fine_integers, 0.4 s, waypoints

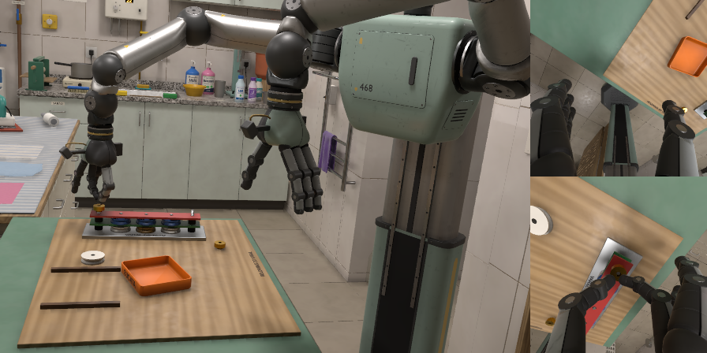R 562 -506 104, 0 0 -100, -2 -100 0, 4, tips 0 -14 143, 23 84 142, 0 8 143, -23 89 140. L 542 62 262, 0 0 -100, 0 -100 0, 126, tips 0 76 145, 23 -74 147, 0 -74 147, -23 -74 147. Base. Camera 1247 709 527, -70 -67 -24, -71 70 9
56210,-50570,10369,31390,-375,46,367,0,-1358,14270,2303,8406,14180,0,779,14284,-2303,8895,14001,54219,6212,26212,-31385,8,42,12610,0,7574,14486,2303,-7408,14653,0,-7408,14653,-2303,-7408,14653,0,0,0

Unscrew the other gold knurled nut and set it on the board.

55634,-48146,11909,31283,-2668,7,768,0,-1344,14475,2303,10270,12941,0,959,14659,-2303,10262,12862,54139,6318,26264,-31403,5,17,12610,0,7575,14485,2303,-7409,14652,0,-7409,14652,-2303,-7409,14653,2,6,-2
